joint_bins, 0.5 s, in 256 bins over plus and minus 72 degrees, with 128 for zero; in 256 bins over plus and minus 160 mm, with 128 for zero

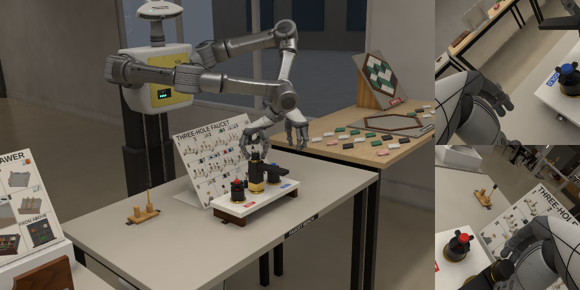R joints 90 12 -86 49 112 -114 -156, 660 -38 202, -1 0 -100, -85 -52 1, 37, tips 14 24 135, 26 77 135, 7 77 135, -11 44 71. L joints 95 64 -127 117 25 -34 101, 640 215 172, 0 -1 -100, -97 26 0, 46, tips 14 -20 134, 26 -82 136, 7 -82 135, -11 -44 71. Torso joints 807. Base. Camera 1692 -1122 717, -72 63 -30, 67 74 -6

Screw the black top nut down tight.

128 128 128 128 128 128 128 59 129 131 128 128 122 128 128 121 128 128 128 128 128 128 128 128 128 128 128 114 128 128 128 128 128 128 128 128 128 128 128 128 128 128 128 128
